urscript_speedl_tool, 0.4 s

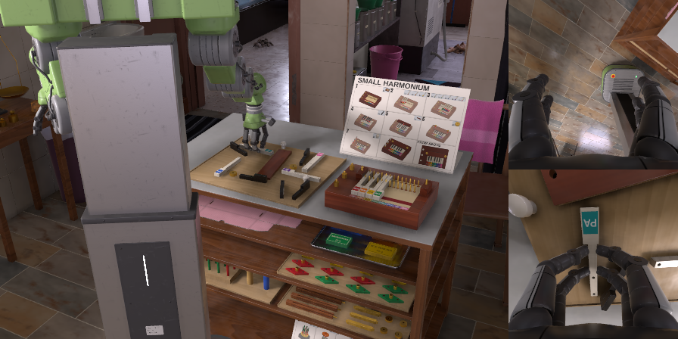R -26 912 1986, 0 100 0, -56 0 -83, 7, tips 18 -12 145, 18 11 145, -18 11 145, -18 -12 145. L -669 704 1734, 0 100 0, 100 0 2, 126, tips 18 74 147, 18 -74 147, -18 -74 147, -18 74 147. Base. Camera 1715, -2 45 89, 100 4 0

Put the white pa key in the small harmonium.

speedl(in_tool([0.016, 0.005, -0.057, 0.00, 0.00, 0.04]), a=5) # right
rq_move(255) # right
set_thumb([0.000, -0.007, 0.005]) # right
set_index([0.000, 0.010, 0.008]) # right
set_middle([0.000, 0.010, 0.008]) # right
set_ring([0.000, -0.010, 0.008]) # right
speedl(in_tool([0.000, 0.000, 0.000, 0.00, 0.00, 0.00]), a=5) # left
rq_move(0) # left
set_thumb([0.000, 0.000, 0.000]) # left
set_index([0.000, 0.000, 0.000]) # left
set_middle([0.000, 0.000, 0.000]) # left
set_ring([0.000, 0.000, 0.000]) # left
set_base([0.000, 0.000, 0.000])
